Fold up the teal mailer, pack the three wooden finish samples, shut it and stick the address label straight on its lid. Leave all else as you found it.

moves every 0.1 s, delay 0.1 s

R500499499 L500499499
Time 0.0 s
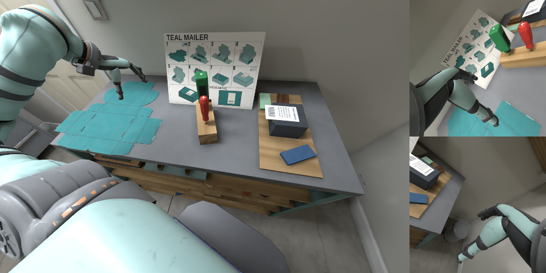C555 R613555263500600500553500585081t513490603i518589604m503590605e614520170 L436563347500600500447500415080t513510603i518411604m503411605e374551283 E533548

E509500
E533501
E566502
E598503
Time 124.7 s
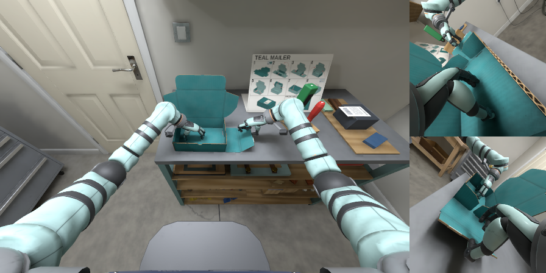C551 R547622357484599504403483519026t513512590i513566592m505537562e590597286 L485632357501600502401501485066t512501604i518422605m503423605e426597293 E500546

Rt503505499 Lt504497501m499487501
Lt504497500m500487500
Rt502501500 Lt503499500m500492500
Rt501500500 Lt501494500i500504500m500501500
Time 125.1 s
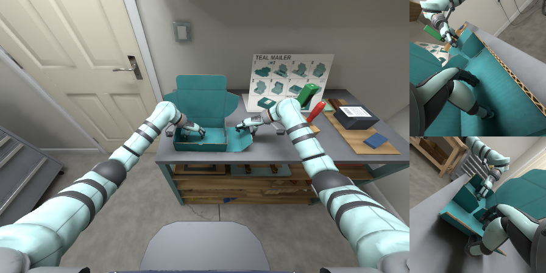C551 R545623357484599503403483519022t515517589i513566592m505537562e590598285 L486632357501600502401501485065t513499605i518422605m504421605e427597293 E500546

Rt500499501 Lt500488500i500509500m500505500
R494493501t499499501 Lt500490501i500507501
R486486501t498498501 Lt500491501i500504501m500502501
R479481501 Lt500493501i500502501
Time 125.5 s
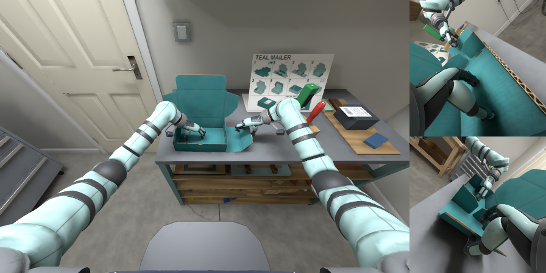C551 R544622357483598503403483519023t515515590i513566592m505537562e589598285 L486632357500600502401501485065t513500604i518423605m504423605e427597293 E500546

R476479501t498499500 Lt500495500i500501500
R474480501 Lt500496500m500500501
R471482501t498500500e486497510 Li501500500
R469485502 Lt500497500
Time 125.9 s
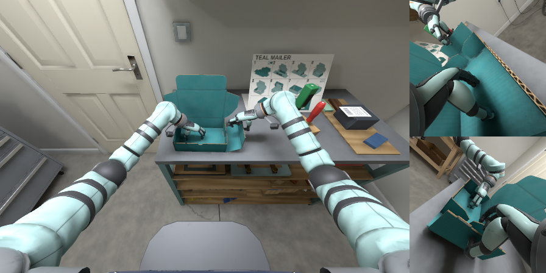C551 R535614357483599503403483519025t514513590i513566592m505537562e587595289 L486632357501600502401501485065t512501604i517424605m503423605e427597293 E500546

R469489502 Li500499500
R470493501
R471496501
R488491501 L498512499
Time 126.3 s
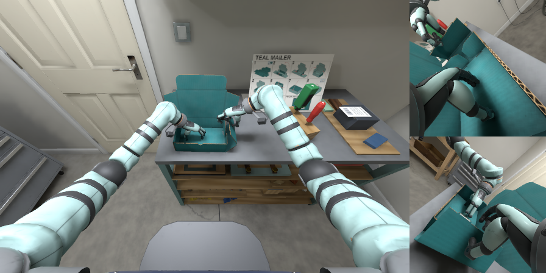C551 R522609357483599503403483519025t513513591i513566592m505537562e581594293 L486632357501600502401501485065t512500604i517423605m504423605e427597293 E500546

R513483500
R529482497499503501500t501500500
R536486493497508501500
R539491489495513502500e529503482
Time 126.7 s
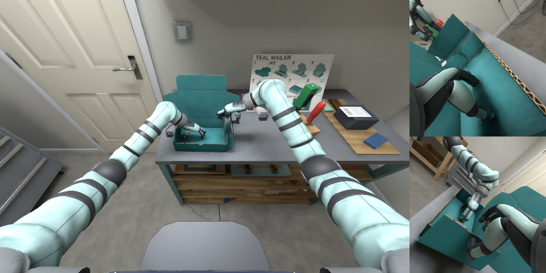C551 R524603356483598503404483521025t512513591i513566592m505537562e584591293 L486632357501600502401501485065t512500604i517423605m504422605e428597293 E500546

R541495486493516503500t501500500e530506476 Lt500498500
R542500488494519504500e530508471
R543504493496521506500e526512468
R544509500499523508500e518517465
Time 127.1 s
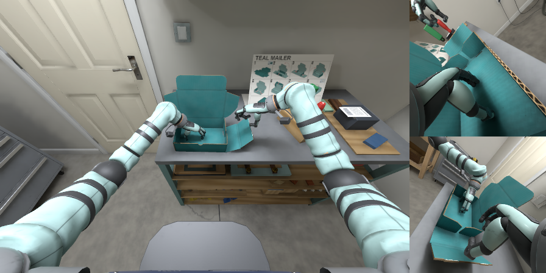C551 R542601351479598500413481545025t513513591i513566592m505537562e597594283 L486632357501600502401501485065t512500604i517423605m504422605e427597293 E500546

R544514505502526509500e509522464
R543516508503527510500
R542516509504526510500
R530512506503519507500
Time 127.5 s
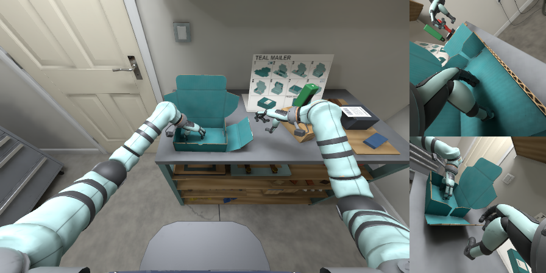C551 R561606353467594512439469573026t514513591i513566592m505537562e603602268 L486632357501600502401501485065t512500604i517423605m503422605e427597293 E500546

R512505503
hold
hold
hold
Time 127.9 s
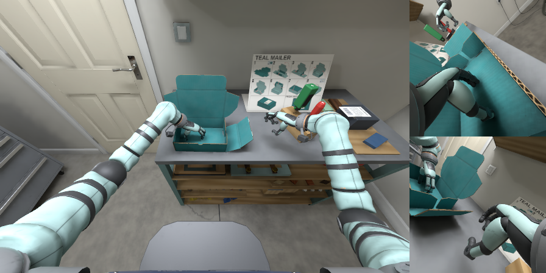C551 R569608354464591520454464581026t514513591i513566592m505537562e602606262 L486632357501600502401501485065t512500604i517423605m503422605e427597293 E500546

R499500501
hold
R498500502
hold
hold
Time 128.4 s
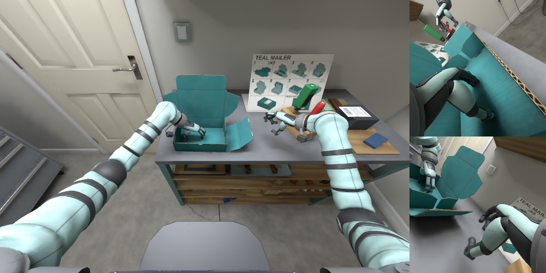C551 R568609355464591520454464581026t514513591i513566592m505537562e602606262 L486632357501600502401501485065t512500604i517423605m503422605e427597293 E500546

hold
Rt500500501i500501502m500500501
Rt500495508i500507509m499502513
Rt500487513i502516513m498512531
Rt501480511i503519509m498538539
Rt500482504i504511503m499549527
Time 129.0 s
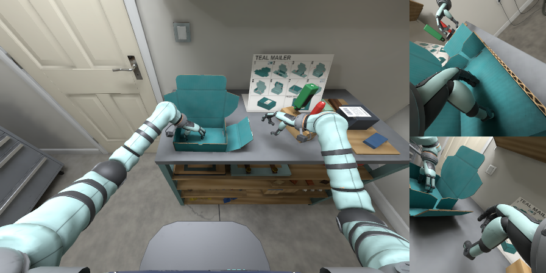C551 R568609355464591520454464581054t514500604i515583605m503549595e602606262 L486632357501600502401501485065t512500604i517423605m503422605e427597293 E500546

Rt499490499i503506499m500535510
Rt499496499m500520501
hold
Rm500505500
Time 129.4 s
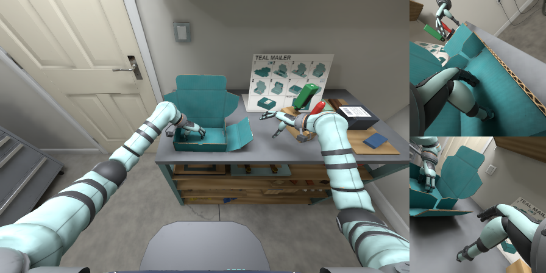C551 R568609355464591520454464581081t513490603i517586605m503587605e602606262 L486632357501600502401501485065t512500604i517423605m503422605e427597293 E500546

hold
R499501501t500507501i500499500m500498500
R497505501500501500500t500509501i500493500m500492500
R494509501t499508501i500491500m500488500
R493511501t499506500m500489500
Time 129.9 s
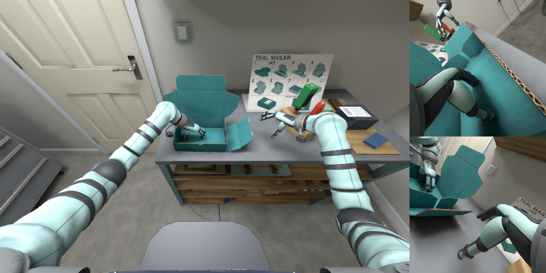C551 R568610355464591520454464581076t513496604i517583606m503586605e601607262 L486632357501600502401501485065t512500604i517423605m503422605e427597293 E500546

R494512501t500505500i501499499m500495500
R494512501t500505500i500499500m500499500e490508497
R493511500501500499500t501516500i500490500m500495499
R493511501t500501500i500499500m500499500
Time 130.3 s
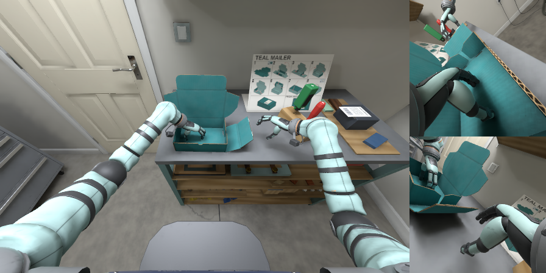C551 R565616355464591521454464581060t513504605i518576606m503577605e597611260 L486632357501600502401501485065t512500604i517423605m503422605e427597293 E500546

R492510501500500500500
R489504501500500501500
R486498501501499501500
R484494501502498501500t500498500
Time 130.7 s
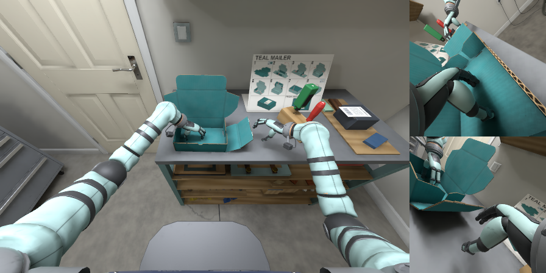C551 R562619355464591521454463581058t513505605i518575605m503575605e595612260 L486632357501600502401501485065t512500604i517423605m503422605e427597293 E500546

R482492501503497501500
R478491502505495501500
R475492503507494501500
R474492504507493501500e485505506
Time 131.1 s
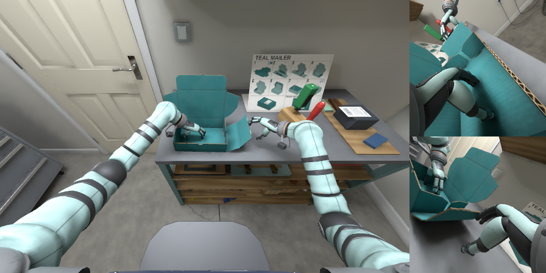C551 R554616355462589524451458577060t513503605i518575605m503576605e592613261 L486632357501600502401501485065t512500604i517423605m503422605e427597293 E500546

R474491505507493502500
R473493506507494502500i500501500
R473496506507494502500
R473498506507492501500
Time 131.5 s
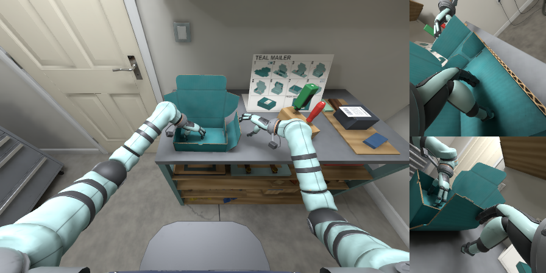C551 R542613357457585530445449566060t513503605i517575605m503576605e586615264 L486632357501600502401501485065t512500604i517423605m503422605e427597293 E500546

R474501507506491501500
R475504508505490501500
R477507508505490500500
R479509508504493498500i501501500
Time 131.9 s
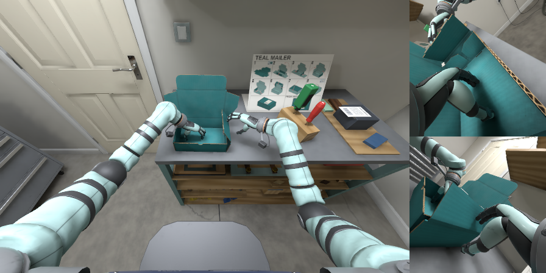C551 R531613360451581532438442553060t513503605i517576605m503576605e580614269 L486632357501600502401501485065t512500604i517423605m503422605e427597293 E500546

R481510509502497497500
R483511509500500495500
R486511508498502494500e488499506
R492507505498502495500e491500504
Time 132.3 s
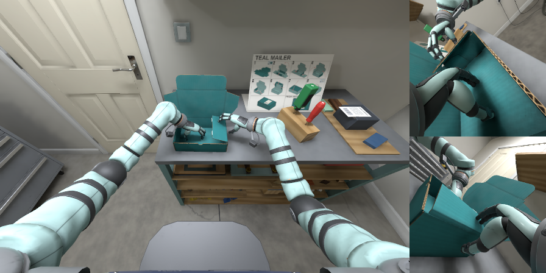C551 R522617363453582532433443547061t513503605i518577605m503576605e575614273 L486632357501600502401501485065t512500604i517423605m503422605e427597293 E500546

Ri500499500
hold
Ri499499500
R500501501499499500500t500502500i499497500
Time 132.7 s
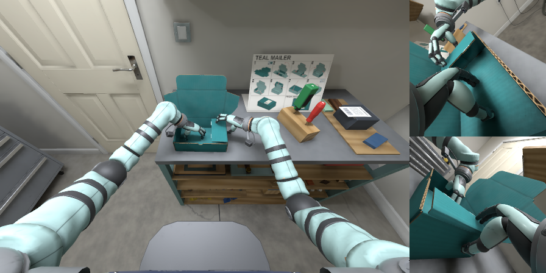C551 R521619364457584532431446549061t513503605i518576605m503577605e573614274 L486632357501600502401501485065t512500604i517423605m503422605e427597293 E500546

R499502500498492497500t500508500i500492500
R499503499497485493500t500512500i500492500
R500503498496483492500t500505500i500496500m500497500
R499502498496482492500t501503500i500497500
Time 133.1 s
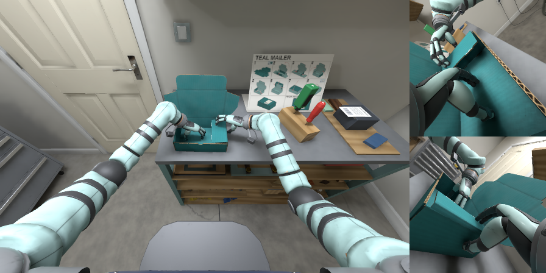C551 R520620363458588523421452539053t512509605i518572605m503576605e575610278 L486632357501600502401501485065t512500604i517423605m503422605e427597293 E500546

R498502498496483492500t501504500i500494500m500495500
R499503498497485492500t501505500i500493500
R500503498497489491500t500505500m501496500
R501503499498494490500t500506500i500495500m500496500
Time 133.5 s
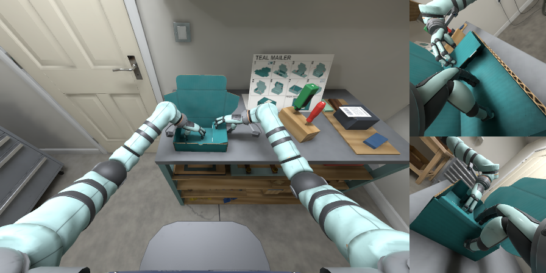C551 R520621361465593509409464521045t513512605i517568605m503572605e577603287 L486632357501600502401501485065t512500604i517423605m504422605e427597293 E500546

R501503499499496491500t501505499m500496499
R500504499499497491500t501505499i500495499m500496499
R500504500499498491500t501505499i500494499m500496499
R501503500499498493500m500497500
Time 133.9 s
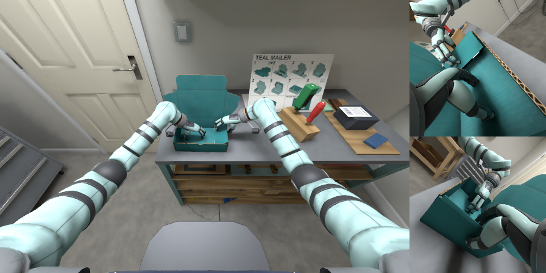C551 R521623361478597506404478516037t513517604i517565605m503567605e577599290 L486632357501600502401501485065t512500604i517423605m504422605e427597293 E500546

R501502500499498495500t500504500i500496500m500497500
R501502500500498496500i500496500
R501503500501498497500t500504500m500498500
R502503500503498498500i501495500m500497501
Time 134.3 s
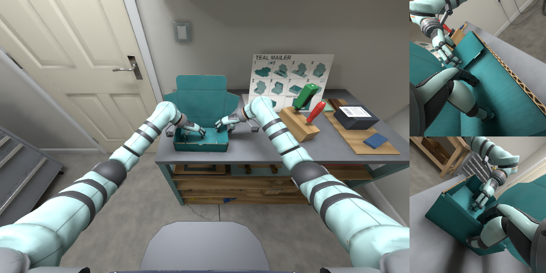C551 R522624360485599505402485513031t513520604i517562605m503565604e577597292 L486632357501600502401501485065t512500604i517423605m504422605e428597293 E500546

R503503500505498498500t500503499m500497500
R503504500506497499500t501504500i500495500
R504504499506497500500i500494499m500497499
R504503500506497500500t500503500m500497500
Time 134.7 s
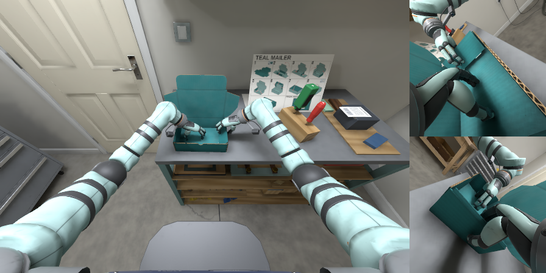C551 R523625360487598512401486508025t513524604i518560605m503562605e578598291 L486632357501600502401501485065t512500604i517423605m504422605e428597293 E500546

Rt500504499i500493499m500497500
R502501500501500499500t500504499i500492499m500497500
Rt500505498m500496499
R502501501500500500500i500491498
